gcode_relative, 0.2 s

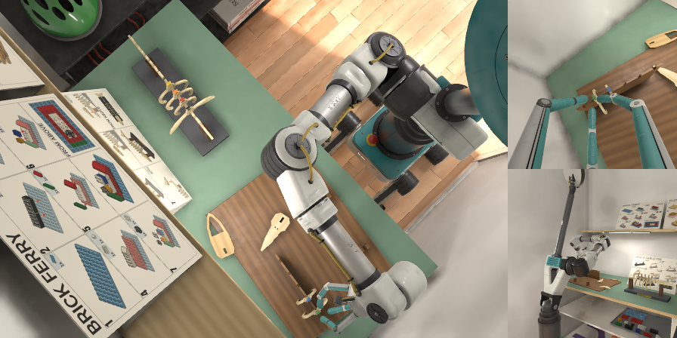R 637 169 151, 54 -6 -84, -78 -42 -47, 20, tips 0 -17 200, 14 9 200, -14 8 199. Base. Camera 624 -103 1468, -8 -9 -99, -73 68 0

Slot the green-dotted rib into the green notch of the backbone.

G91 G1 X11.7 Y-1.2 Z-12.9 A0.0 B0.0 C0.0 S20.3
